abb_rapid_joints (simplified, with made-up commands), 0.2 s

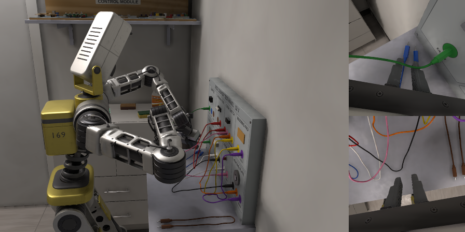R joints 83 50 -77 139 -99 99 -87, 325 -159 133, 21 -2 -98, -12 -99 0, 20. L joints 105 22 -126 102 66 -75 125, 511 165 54, 44 36 -82, 62 -78 0, 20. Torso joints 420. Base. Camera 90 -1164 685, 22 92 -32, 97 -23 1
T_ROB_R: MoveAbsJ [82.9,50.4,-76.6,139.3,-99.3,99.3,-86.6], v10, fine, tool0;
T_ROB_R: g_MoveTo 20.3;
T_ROB_L: MoveAbsJ [105.2,21.8,-126.3,101.5,66.0,-74.9,124.9], v10, fine, tool0;
T_ROB_L: g_MoveTo 19.6;
Set_torso [420.1];
Set_base [0.0,0.0,0.0];

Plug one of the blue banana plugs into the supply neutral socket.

T_ROB_R: MoveAbsJ [83.0,50.4,-76.6,139.2,-99.2,99.4,-86.7], v10, fine, tool0;
T_ROB_L: MoveAbsJ [104.6,23.2,-126.5,98.6,65.4,-73.2,121.5], v150, fine, tool0;
Set_base [0.2,-0.1,0.0];
